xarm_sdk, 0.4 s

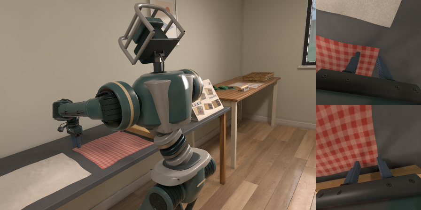R 605 -158 827, 1 0 -100, 100 0 1, 45. L 607 158 829, -1 0 -100, 100 1 -1, 44. Base. Camera -569 630 1336, 68 -69 -25, -73 -68 -8
right.set_servo_cartesian([604.7, -157.9, 826.7, 179.7, 0.2, 90.3])
right.set_gripper_position(348)
left.set_servo_cartesian([607.3, 158.3, 829.1, -179.6, -0.1, 90.7])
left.set_gripper_position(339)
base.move(0.0, 0.0, 0.0)

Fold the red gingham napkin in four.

right.set_servo_cartesian([604.9, -158.7, 814.4, 179.6, 0.2, 90.3])
right.set_gripper_position(351)
left.set_servo_cartesian([606.9, 159.0, 816.8, -179.7, -0.2, 90.7])
